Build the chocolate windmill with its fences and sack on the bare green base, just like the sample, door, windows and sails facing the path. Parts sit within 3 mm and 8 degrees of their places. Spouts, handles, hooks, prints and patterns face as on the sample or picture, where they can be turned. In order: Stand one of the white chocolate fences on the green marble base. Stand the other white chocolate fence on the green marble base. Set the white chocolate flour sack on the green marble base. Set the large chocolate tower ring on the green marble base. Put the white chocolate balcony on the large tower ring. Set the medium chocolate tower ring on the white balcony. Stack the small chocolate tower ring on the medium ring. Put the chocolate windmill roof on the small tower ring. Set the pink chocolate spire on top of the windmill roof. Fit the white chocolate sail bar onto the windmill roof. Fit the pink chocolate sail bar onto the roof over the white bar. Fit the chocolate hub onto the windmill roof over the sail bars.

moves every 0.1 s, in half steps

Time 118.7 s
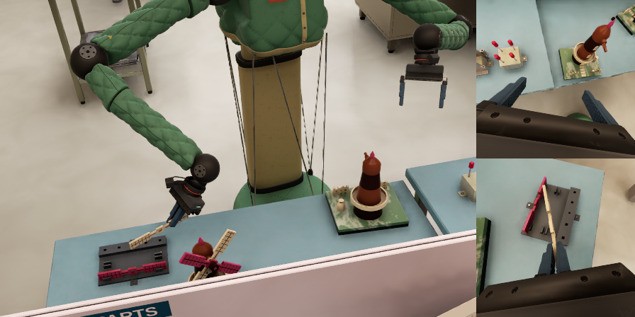C538 R423794552443579476442481579006e366691634 L624747618485582445403500525110e693747749

R573472542515464501500
R572472539515464501500
R575474538515462501500e515490481
R575474538515464501500
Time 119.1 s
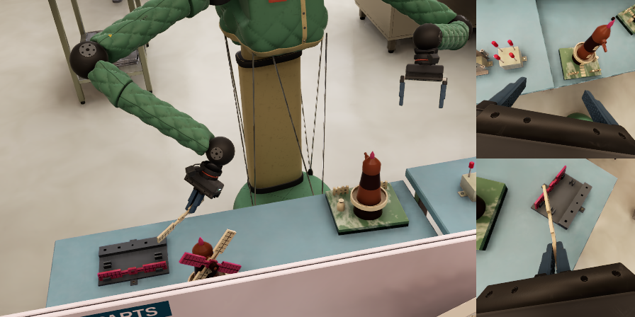C538 R438789560449581470423473558006e366689634 L624747618486582445403500525110e693747749

R577474538517464502500
R578476536517464502500
R578478536515462501500
R576478537515462501500e530496471
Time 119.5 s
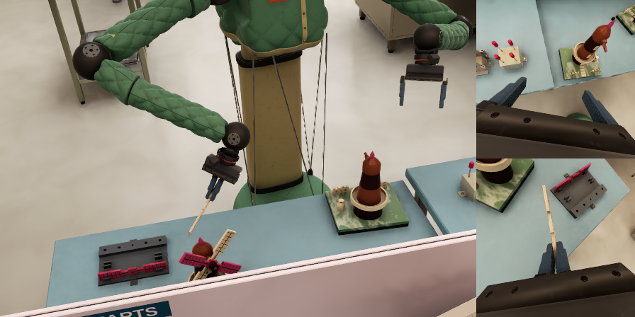C538 R454784568456584467411466532006e370688630 L624747618485582445403500525110e693747749

R578476536515462501500e531494469
R581476535515464501500e534498466
R578480536515464501500e537498466
R579480534515464501500e538496464
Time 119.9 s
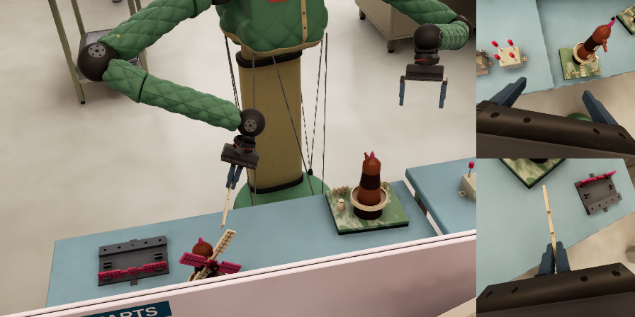C538 R471780575464587466407463503006e375687624 L624747618485582445403500525110e693747749

R580478532515462501500e543496462
R580478532515462501500e549496461
R582478533517462502500
R581478531515464501500
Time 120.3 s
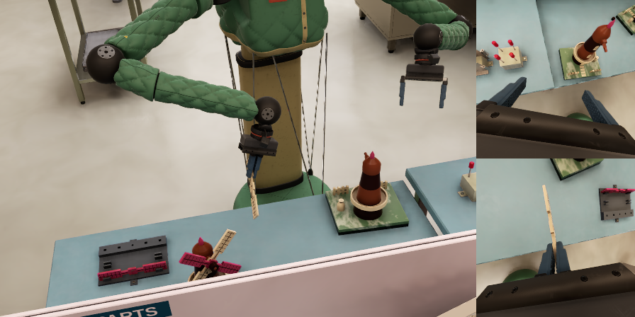C538 R487776581472590468411463474006e383686617 L624747618485582445403500525110e693747749

R581478531515464501500
R582480529515462501500e556494460
R582480529516462500500e563490459
R583480527516462500500
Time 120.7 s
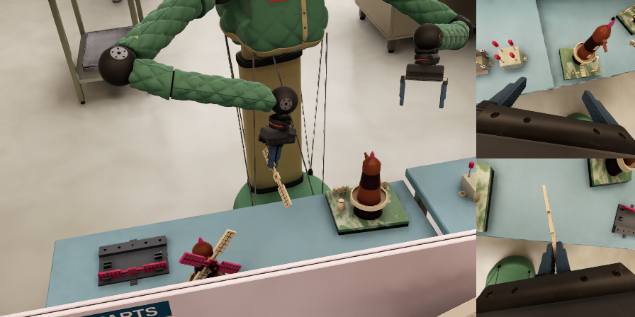C538 R505773587479593471422466447006e394684610 L624747618485582445403500525110e693746749

R580480525515464501500
R580480525515464501500
R582480524515462501500
R582480522515462501500e572488464
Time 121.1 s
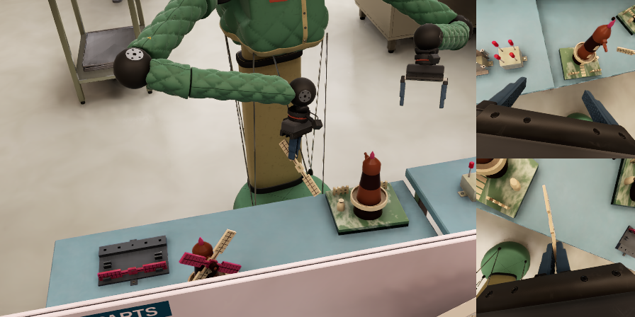C538 R522769592485596477440472425006e407683603 L624747618485582445403500525110e693747749

R585480519515462501500
R584478516515464501500
R584480514517462502500
R580480512515462501500
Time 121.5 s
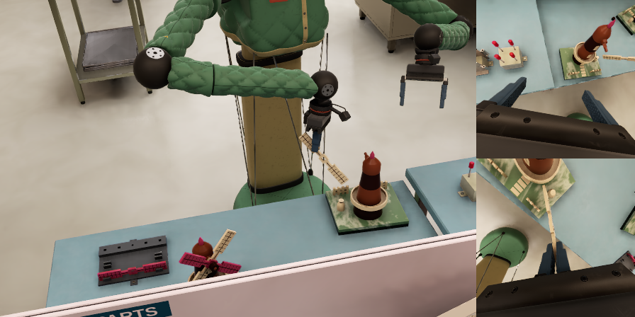C538 R540765595488598484463481409006e422681596 L625747618485582445403500525110e693747749

R579480506516464500500
R580480500516464500500e578494479
R581480494515464501500e579492480
R578480486513464500500e582498483
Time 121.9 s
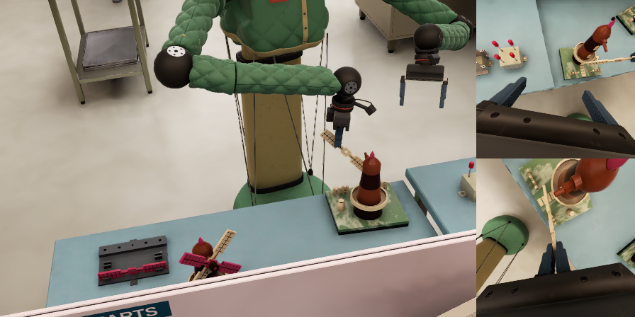C538 R557762595490599493489492401006e438679592 L625747618485582445403500525110e693747749

R571482479513466500500e573502487
R555484475512470500500e559504491
R540486476509476500500e547502494
R521492486504486500500e534504496
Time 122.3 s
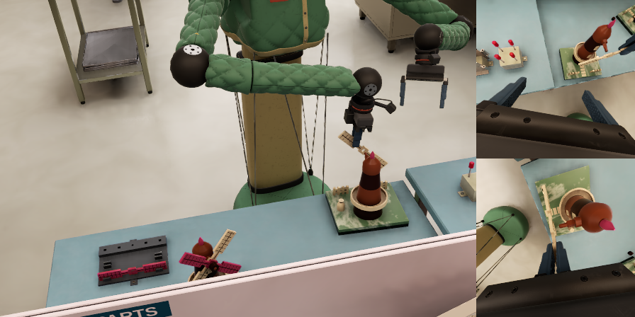C538 R569759590490599499509500400006e449678590 L625747618485582445403500525110e693746749

hold
hold
hold
hold
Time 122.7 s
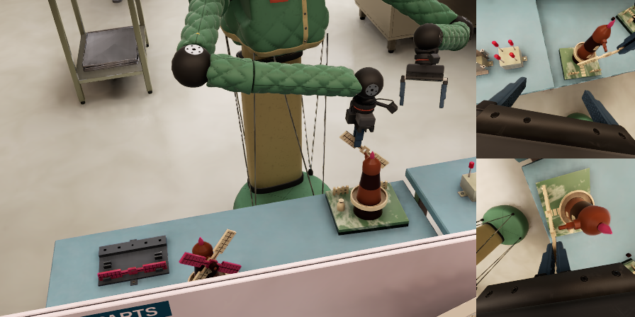C538 R569759590490599499509500400006e450678590 L624747618485582445403500525110e693747749

hold
R495498502
R493500501
hold
hold
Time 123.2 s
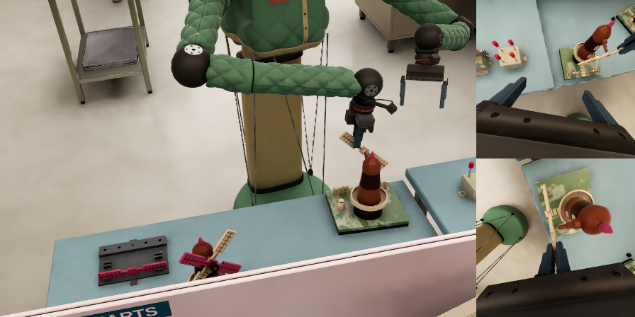C538 R568760589490599499509500400006e450678590 L625747618485582445403500525110e693747749

hold
R497496501
R499496497
R498496492
R498496487
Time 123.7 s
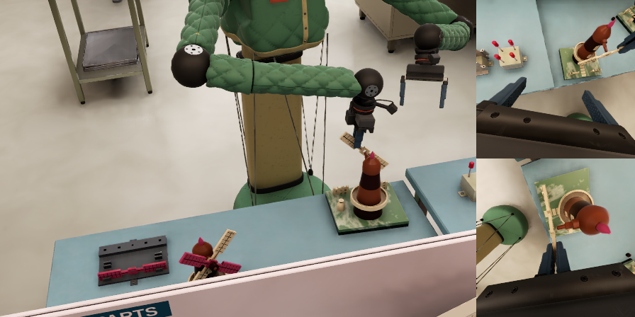C538 R568759589490599499509500400006e450678590 L625747618485582445403500525110e693747749

R498496483
R500496479
R499496481
R499496486
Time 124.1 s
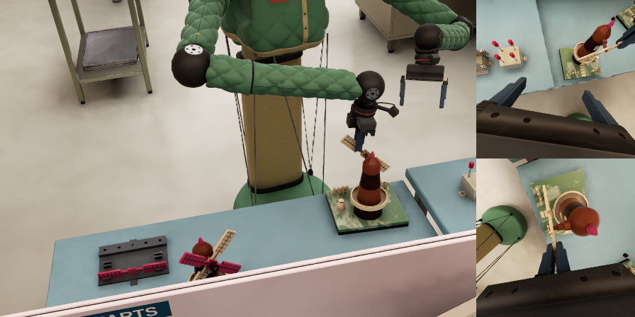C538 R569759584490599499509500400006e450678590 L625747618485582445403500525110e693747749

hold
R498498499
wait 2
R497496501
hold
R497496496
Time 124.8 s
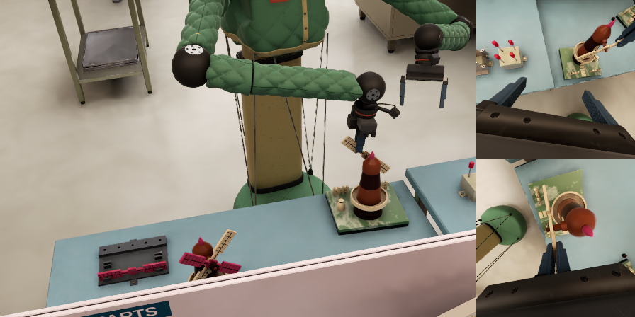C538 R569759583490599499509500400006e450678590 L625747618485582445403500525110e693747749

R499498493
R500498488
R498496487
R498496487
